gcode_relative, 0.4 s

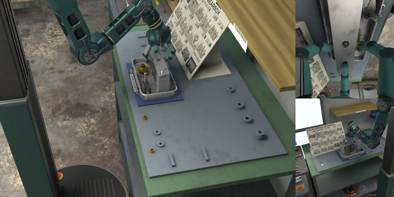R 431 129 990, -2 15 -99, -87 48 9, 52, tips 0 -39 147, 37 22 152, -18 11 132. Base. Camera 151 -1169 1941, 14 73 -66, 98 -19 -1

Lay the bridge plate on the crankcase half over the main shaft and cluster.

G91 G1 X0.0 Y0.0 Z0.0 A0.0 B0.0 C0.0 S64.3
M100 (thumb) 0.0 1.8 -3.8
M100 (index) -4.4 -2.4 -6.5
M100 (middle) -12.2 6.6 6.1
M100 (base) -0.1 0.0 0.0
